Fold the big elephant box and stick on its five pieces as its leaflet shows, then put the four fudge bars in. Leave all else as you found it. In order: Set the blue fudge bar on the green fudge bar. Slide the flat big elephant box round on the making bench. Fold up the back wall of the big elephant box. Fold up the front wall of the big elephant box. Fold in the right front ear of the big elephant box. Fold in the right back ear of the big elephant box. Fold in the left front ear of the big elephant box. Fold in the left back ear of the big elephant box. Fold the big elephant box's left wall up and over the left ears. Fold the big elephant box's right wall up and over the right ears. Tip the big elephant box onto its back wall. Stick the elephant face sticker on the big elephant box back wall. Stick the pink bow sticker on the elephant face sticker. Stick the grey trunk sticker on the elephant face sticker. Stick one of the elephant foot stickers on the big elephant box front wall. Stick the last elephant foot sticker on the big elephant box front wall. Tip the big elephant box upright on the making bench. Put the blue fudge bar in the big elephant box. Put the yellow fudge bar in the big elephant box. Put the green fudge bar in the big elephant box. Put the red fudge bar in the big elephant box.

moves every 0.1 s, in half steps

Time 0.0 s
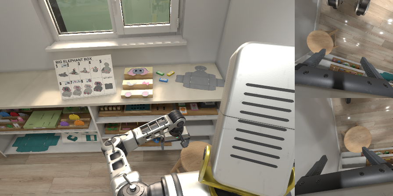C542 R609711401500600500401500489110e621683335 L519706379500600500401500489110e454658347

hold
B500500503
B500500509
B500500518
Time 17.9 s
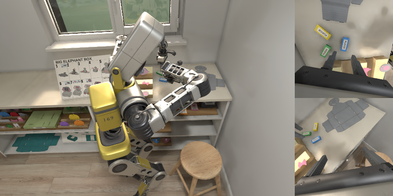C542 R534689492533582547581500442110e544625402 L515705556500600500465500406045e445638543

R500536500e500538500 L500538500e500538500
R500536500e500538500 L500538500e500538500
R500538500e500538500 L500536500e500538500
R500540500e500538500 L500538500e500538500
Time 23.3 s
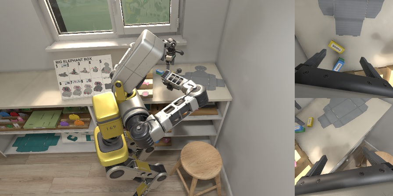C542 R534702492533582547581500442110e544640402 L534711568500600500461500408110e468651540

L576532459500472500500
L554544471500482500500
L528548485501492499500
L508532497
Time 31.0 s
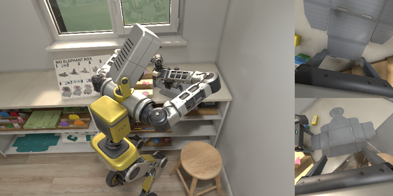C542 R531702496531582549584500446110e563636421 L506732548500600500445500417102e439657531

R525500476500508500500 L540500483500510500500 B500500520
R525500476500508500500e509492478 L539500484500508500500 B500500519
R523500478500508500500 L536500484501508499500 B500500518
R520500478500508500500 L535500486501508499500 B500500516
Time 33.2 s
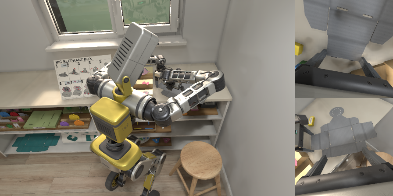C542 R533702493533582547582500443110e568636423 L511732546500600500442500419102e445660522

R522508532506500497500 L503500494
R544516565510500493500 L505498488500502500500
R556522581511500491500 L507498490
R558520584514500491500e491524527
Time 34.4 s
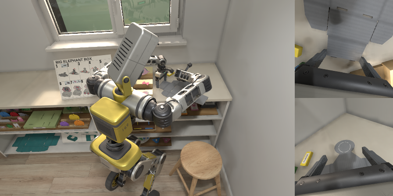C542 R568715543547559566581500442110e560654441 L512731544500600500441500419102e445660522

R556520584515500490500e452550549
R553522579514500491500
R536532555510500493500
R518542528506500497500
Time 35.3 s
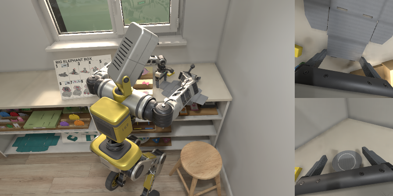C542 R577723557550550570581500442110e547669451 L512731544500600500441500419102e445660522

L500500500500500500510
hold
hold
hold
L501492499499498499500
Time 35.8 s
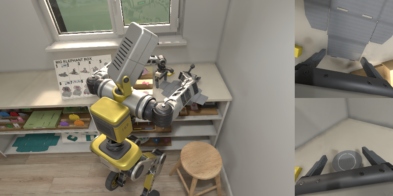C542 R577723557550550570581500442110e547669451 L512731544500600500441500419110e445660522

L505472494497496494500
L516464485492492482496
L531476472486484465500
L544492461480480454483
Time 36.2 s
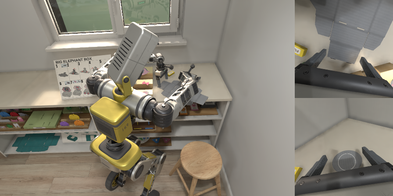C542 R577723557550550570581500442110e547669451 L515726541513599495447503415106e440658524

L549496458478478450500
R503506500 L549494458480476448483
R504520501 L548494460478476447500
R501532501500502500500 L548494460477478449484
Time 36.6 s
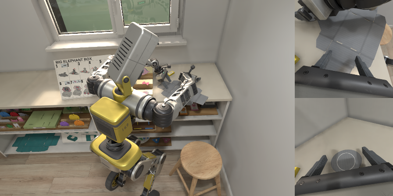C542 R578726557550550570581500442110e546670452 L527725531555582485466505406060e428665527

R500532503 L547494461477478449500
R501522501 L548498463480478451483
R500510500 L550510467483482460500
R500504500500500500490 L543522474488488472490
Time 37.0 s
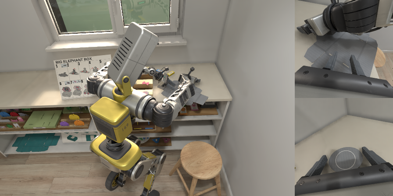C542 R578730557551550570581500441110e543674453 L536725524578561485480501402040e423676526

L526534486495494487500
L511530494
L504518498
R500498500499500501497
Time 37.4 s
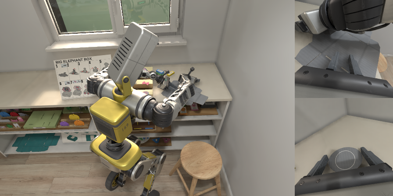C542 R578730557551550570581500441102e543674453 L540729522582555486483500402030e425681524

R500482500
R499460499 L497510500
R497444494499498501500
R492434488496498502500
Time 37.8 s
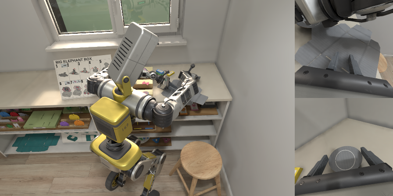C542 R577721556550551569581500441102e547668451 L540729522582555486483500402030e425681524

R485424478494500503500
R478420468494500503500e540426472 Le500500500
R469424457494500503500e537422466
R463432446493500505500e537434460
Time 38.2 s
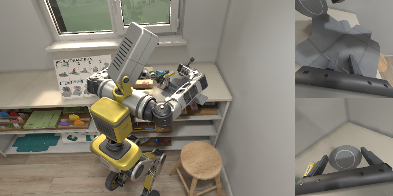C542 R571705548549556567581500441102e556654445 L540729522582555486483500402030e425681524

R457444438493502505500e532446459
R451456433493502505500e528452458
R446470429493500505500e525458458
R443486426495500506500e521468462
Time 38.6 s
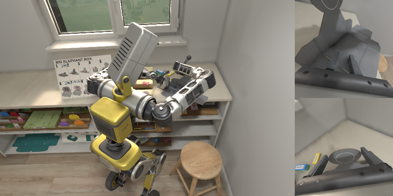C542 R561696534547560564581500441102e562643436 L540729522582555486483500402030e425681524

R443502423495500506500e519482468
R443518423492500506500e516492474
R445534427492500506500e512498481
R451548435492500506500e508508491
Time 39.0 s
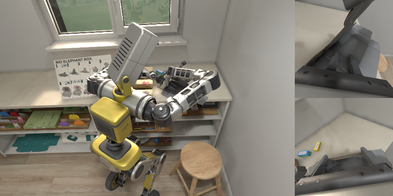C542 R549699518545564562581500441102e566640430 L540729522582555486483500402030e425681524

R460556446e506516497
R472550463496500504500
R487532485
R496514499499498501510
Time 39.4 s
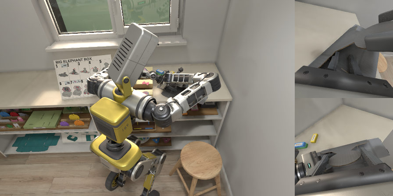C542 R545706511545566560580500441100e566643430 L540729522582555486483500401030e425682524

R497508503499498501500
hold
hold
R500504494498488496484
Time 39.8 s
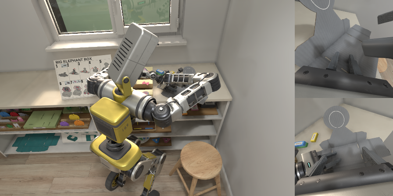C542 R544707511544567560581500441110e566643430 L540729522582555486483500401030e425681524

R497512483495464487500
R492516471492444479484
R490518466491436475500e525486444
R489520465489436476484e526494440 L497504500
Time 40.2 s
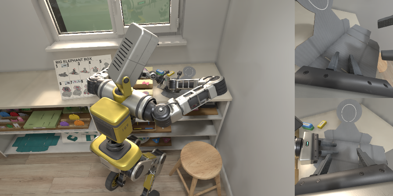C542 R542711505527565571596483479065e571642421 L540729522582555486483500402030e425681524

R489520465489436476500e530518432 L497492500
R489522462491438478484e530532427 L511484502503508511500
R490520464491440478500e523532431 L537488507509524525500
R490518466492444479484e515520443 L554498509514534538494
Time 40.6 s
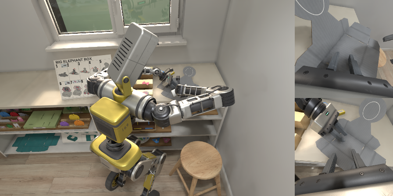C542 R540715497505568573592467524033e577647406 L545727523573566479472501404030e431679524

R492516468492446479500e509510452 L550502508513534536500
R492516468494448480500e504500463 L540502510510528531500
R492518468492448479483e504498466 L526510507507518522500
R491526462491442478500e500492476 L513520504503508511500
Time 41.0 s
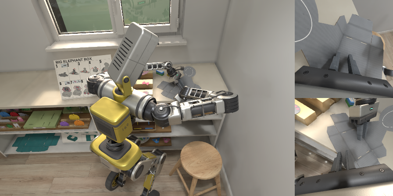C542 R538719490488572568570457558013e578648398 L552729524554580472454500411024e455674514

R490536464491448481487e501502484 L502524504
R491544475495468487500e504526490 L497514503
R492544485497484494500e504538496
R497524494500494497500e503520497
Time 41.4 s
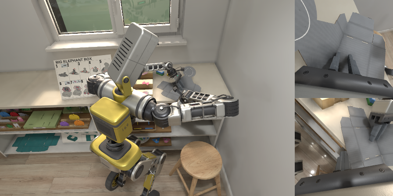C542 R536727485480576562552455572000e579652395 L552730524554580472454500411024e457674512

Re500506500
hold
hold
hold
R504524501500498500500
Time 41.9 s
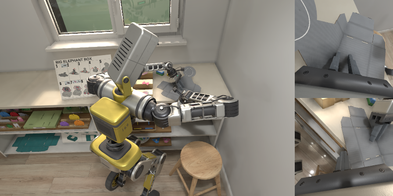C542 R536727485480575562552454572000e579653395 L552730524554579472454500411024e457674512

R507544504500496500500
R513542512e501524514
R516520521499498501500e499508516
R512492519496496507500
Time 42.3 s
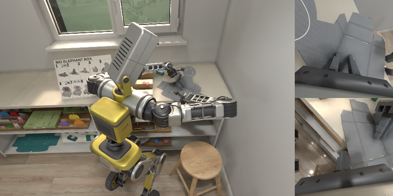C542 R538734487479576562551454573000e579656398 L552730524554579472454500411024e457674512

R508468515493496513500
R509454519494496516500e495460512
R510452531492498517500e500496500
R509456541489498520500e500516508
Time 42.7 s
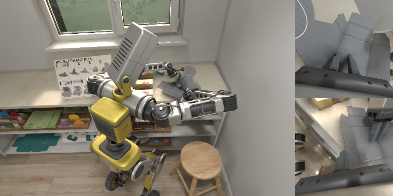C542 R540728490470576557552463577000e578650400 L552730525554579473455500411023e457674512

R509464552488498522500e498522526
R511476556487496523500e495530544
R516488556484498526500e491530554
R519502550484498526500e488534557
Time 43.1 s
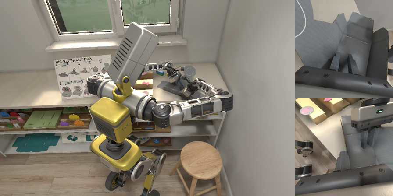C542 R542721500456575549555480581000e577655408 L552730525554580473455500411024e457674512

R523518546487498523500e484542553
R521524536489500517500
R512518519493500510500
R501504499500500500500
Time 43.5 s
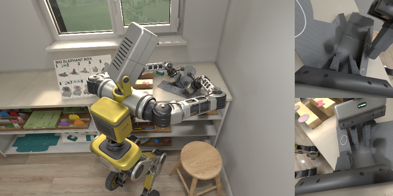C542 R546723509444572541556497582000e574662418 L552730525554580473455500411024e457674512

R496488475507502490500
R497484451511502480500
R503490432516502474500
R513502424513502471500 L500506497
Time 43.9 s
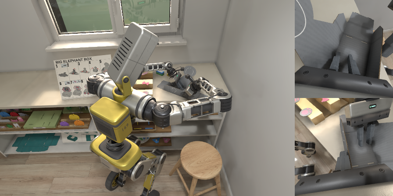C542 R546721500454575548556483581000e578656406 L552730525554580473455500411024e457674512

R525512425503504470500 L500494497
R536518435490508466500 L494486495501504501500
R543518445479510464500 L477486490505512507500
R541514462478510468500e497472497 L467494480505516510540
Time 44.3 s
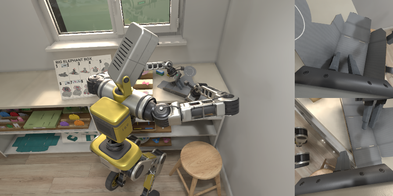C542 R553724486476586546555473579000e578648396 L550728523551581472451500413024e456672514

R526508481485506481500 L469500480505516510540
L477506484505512507538
L488518492
L496524499501502501500
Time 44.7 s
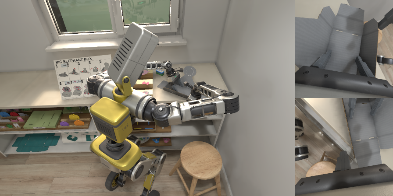C542 R556725483484590540554474580000e578647396 L545729520544585470444500417077e453672516

L500516500
L500510500
hold
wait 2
R515496519499500504500
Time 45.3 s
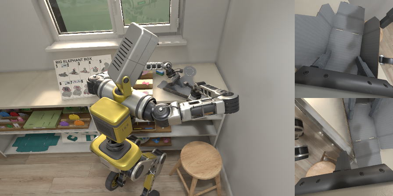C542 R556725483484590540554474580000e578647396 L545730520544585470444500417077e453672515

R530494538500500508500
R536492547499498516500
R529492548499496521500
R512496552497496527500
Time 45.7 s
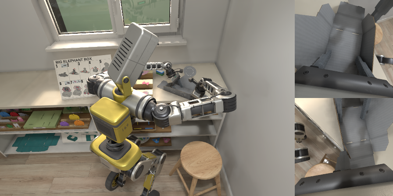C542 R562723492474588539556480581000e578651402 L545730520544585470444500417077e453672516

R494500554494498527500
R477506552490500523500
R463512542489500517500
R451518526490500510500
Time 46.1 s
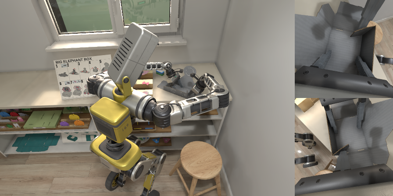C542 R558724502459585533557495582000e575656415 L545730520544585470444500417077e453672516

R449518510492500506500
R466514501
R493504499500500500500
R528492496506500497500
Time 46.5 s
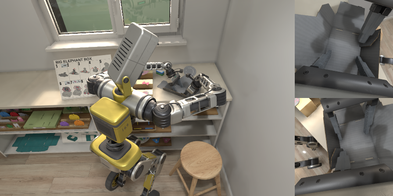C542 R551727503456585530557500582000e574657418 L545730520544585470444500417077e453672515

R553482492508500494500
R557482474511502485500e515482454
R551486460512502481500e516472441
R546478480509500487500
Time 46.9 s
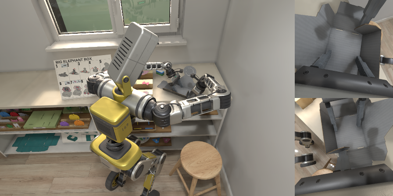C542 R562723498465586537557488581000e577654410 L545730520544585470444500417077e453672515

R547470514504500493500
R554464553509502484500
R561470578516504471500
R563474594520506464500
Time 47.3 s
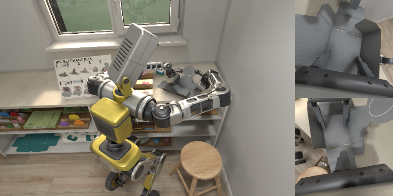C542 R573717507476587544555475579000e575652414 L545730520544585470444500417077e453673516

R562484598521506462500
R556508587516504474500
R547534570508502488500
R527554539
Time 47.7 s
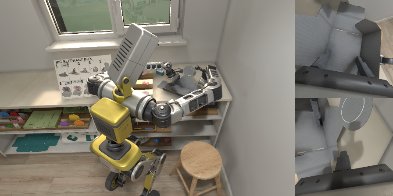C542 R585717525493584554551457574000e569656428 L545730520544585470444500417077e453673516

R507556510
R495534476500500503500
R485508454500498508500e528490455
R474492449499496516500e528482447
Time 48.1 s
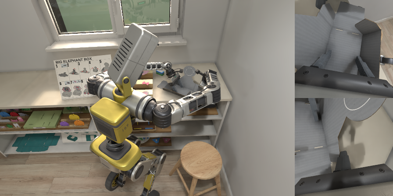C542 R585724523492584554552457574000e571659425 L545730520544584470444500417077e453673516

R461494453495494520500
R448496468491492527500
R440498485487492532500
R438504505487494526500
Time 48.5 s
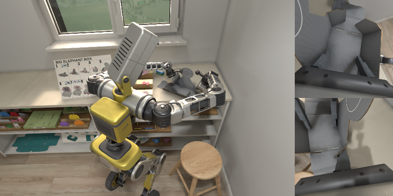C542 R574723515473583548555472579000e573659420 L545730520544585470444500417077e453672515

R443512521489498517500
R456520536493500510500
R470524541495500506500
R486518527
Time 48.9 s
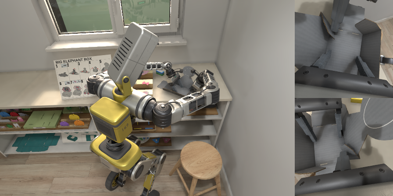C542 R565726521465583543556482581000e568662429 L545730520544585470444500417077e453672515

R498504509
R513490480501500499500
R528478461504500496500
R548478460508502488500
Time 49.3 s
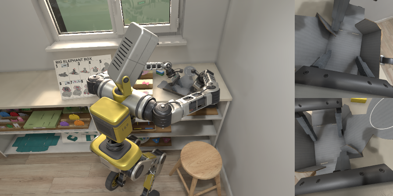C542 R567724518466583544556481581000e570661426 L545730520544585470444500417077e453672515

R557482471511502483500 L500506500500500500489
R540474474 L496490502
R510460477500500497531 L490468507501500501467
R467458483483500509500e497462503 L478444512503500500500
